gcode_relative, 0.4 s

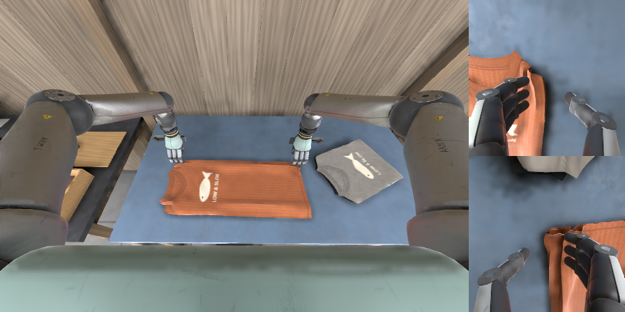R 585 -315 871, -12 -2 -99, -99 2 12, 56, tips 0 -37 145, 23 36 147, 0 36 147, -23 36 147. L 595 284 871, -13 1 -99, 99 0 -13, 57, tips 0 38 145, 23 -37 147, 0 -37 147, -23 -37 147. Base. Head 0 55. Camera 130 0 1540, 57 0 -82, 0 -100 0

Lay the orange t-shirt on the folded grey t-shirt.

T1 G91 G1 X-10.3 Y9.0 Z35.3 A0.3 B-5.1 C0.0 S69.7
T1 M100 (thumb) 0.0 -4.3 0.0
T1 M100 (index) 0.0 3.7 0.0
T1 M100 (middle) 0.0 3.8 0.0
T1 M100 (ring) 0.0 3.6 0.0
T2 G91 G1 X-7.1 Y-10.6 Z34.9 A0.2 B-5.1 C0.0 S70.9
T2 M100 (thumb) 0.0 4.4 0.0
T2 M100 (index) 0.0 -3.7 0.0
T2 M100 (middle) 0.0 -3.8 0.0
T2 M100 (ring) 0.0 -4.1 0.0
